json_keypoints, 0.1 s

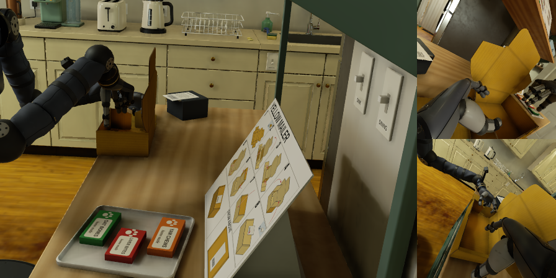R 488 -39 983, 2 8 -100, 21 97 8, 92, tips 15 -8 124, 23 98 127, 6 101 125, -10 40 67, -22 39 60. L 506 167 933, -1 -97 -23, -99 4 -11, 58, tips 24 -11 125, 24 -85 125, 10 -84 125, -10 -41 65, -22 -40 59. Base. Camera 752 -1356 1425, 1 94 -35, 100 1 5
{"right": {"points": [486.0, -48.0, 1102.3, 476.4, -93.1, 978.2, 500.5, 16.0, 987.3], "thumb": [15.1, -7.6, 124.1], "index": [23.2, 97.8, 126.8], "middle": [6.1, 101.2, 125.2], "ring": [-10.1, 40.1, 66.7], "little": [-21.6, 39.2, 59.8]}, "left": {"points": [506.9, 283.5, 960.4, 466.9, 168.1, 928.3, 544.8, 165.3, 937.2], "thumb": [24.4, -11.0, 124.6], "index": [23.8, -84.7, 125.3], "middle": [9.7, -84.3, 124.6], "ring": [-9.6, -40.7, 64.7], "little": [-21.7, -39.5, 58.5]}, "base": [0.0, 0.0, 0.000]}

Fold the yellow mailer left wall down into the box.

{"right": {"points": [486.3, -30.5, 1100.1, 474.2, -64.1, 976.4, 507.4, 22.7, 984.8], "thumb": [15.1, 5.4, 124.1], "index": [23.3, 92.2, 125.4], "middle": [6.1, 89.2, 125.2], "ring": [-10.1, 40.3, 65.9], "little": [-21.3, 39.1, 60.4]}, "left": {"points": [509.0, 283.3, 949.6, 467.0, 168.0, 918.3, 547.5, 164.9, 926.2], "thumb": [15.2, -8.6, 124.6], "index": [23.7, -84.1, 125.3], "middle": [6.5, -84.3, 124.9], "ring": [-9.6, -40.7, 63.9], "little": [-21.5, -39.5, 58.6]}, "base": [0.1, 0.0, 0.000]}
